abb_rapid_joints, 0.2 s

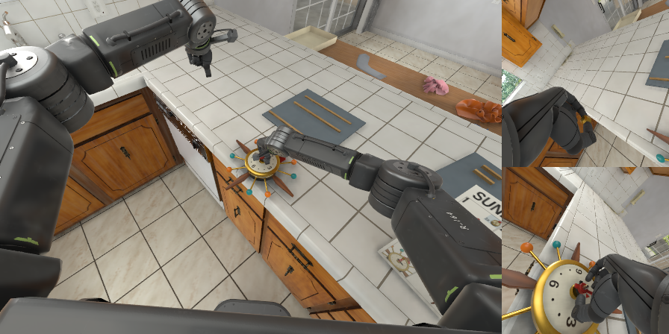R joints 63 16 -87 66 42 -45 43, 620 -9 72, 0 0 -100, 92 39 0, 15, tips 14 20 91, 14 58 92, 5 36 62, -8 34 54, -18 32 48. L joints 96 25 -91 64 62 -74 61, 704 167 341, 0 0 -100, -95 -31 0, 2, tips 15 -28 90, 15 -49 92, 5 -37 54, -8 -33 49, -17 -32 46. Torso joints 932. Base. Head 4 53. Camera 130 5 673, 59 4 -80, 6 -100 0
T_ROB_R: MoveAbsJ [62.8,15.5,-87.2,65.9,42.5,-44.9,42.7], vmax, fine, tool0;
T_ROB_R: g_MoveTo 15.3;
T_ROB_R: Set_thumb [14.2,19.5,90.8];
T_ROB_R: Set_index [14.4,58.4,91.7];
T_ROB_R: Set_middle [5.3,36.5,61.9];
T_ROB_R: Set_ring [-7.8,33.5,53.7];
T_ROB_R: Set_little [-17.6,32.3,48.3];
T_ROB_L: MoveAbsJ [95.9,24.6,-91.5,64.0,62.2,-73.6,61.5], vmax, fine, tool0;
T_ROB_L: g_MoveTo 1.9;
T_ROB_L: Set_thumb [14.9,-28.3,89.8];
T_ROB_L: Set_index [15.2,-49.1,91.7];
T_ROB_L: Set_middle [5.5,-36.7,54.3];
T_ROB_L: Set_ring [-7.8,-32.9,49.4];
T_ROB_L: Set_little [-17.1,-32.2,45.6];
Set_torso [932.2];
Set_base [0.0,0.0,0.0];
Set_head [3.6,53.4];

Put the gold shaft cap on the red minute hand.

T_ROB_R: MoveAbsJ [63.4,16.1,-86.9,67.5,42.7,-46.1,43.0], vmax, fine, tool0;
T_ROB_R: g_MoveTo 15.4;
T_ROB_R: Set_thumb [14.3,19.7,90.8];
T_ROB_R: Set_index [13.6,58.8,91.0];
T_ROB_R: Set_middle [5.3,36.5,62.0];
T_ROB_R: Set_ring [-8.8,33.5,55.5];
T_ROB_R: Set_little [-17.6,32.3,49.3];
T_ROB_L: g_MoveTo 0.0;
T_ROB_L: Set_thumb [15.6,-34.4,87.4];
T_ROB_L: Set_index [16.3,-43.0,88.9];
T_ROB_L: Set_middle [5.5,-36.7,54.0];
T_ROB_L: Set_ring [-8.0,-33.1,48.9];
T_ROB_L: Set_little [-16.6,-32.1,45.9];
